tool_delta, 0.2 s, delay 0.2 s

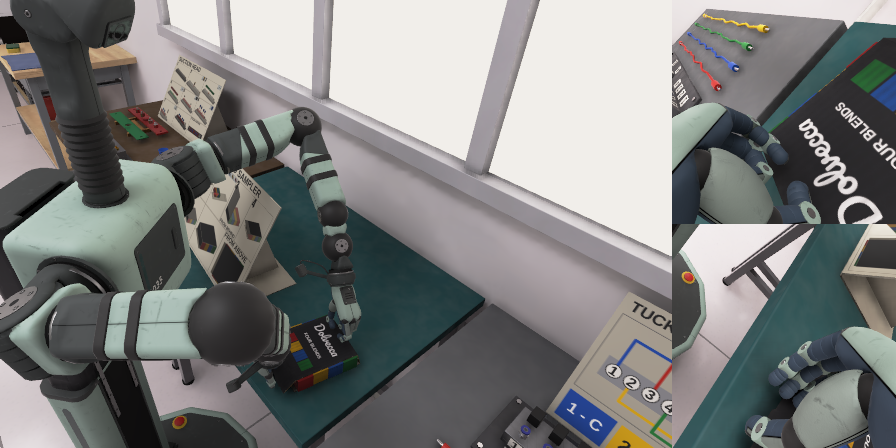R -99 798 545, 20 98 -8, -47 17 87, 27, tips 13 20 104, 17 59 105, 3 59 105, -11 59 102. L 44 778 649, -18 98 -10, -50 0 87, 10, tips 15 -23 91, 15 -55 92, 5 -37 62, -8 -34 56. Base. Camera 1689, 3 59 81, 100 -6 0

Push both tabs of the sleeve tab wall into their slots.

R499499501500500500501t500500500i500500500m500500500r500501500 L447499506t500499500i499500500m500500501r500500501 B500500500
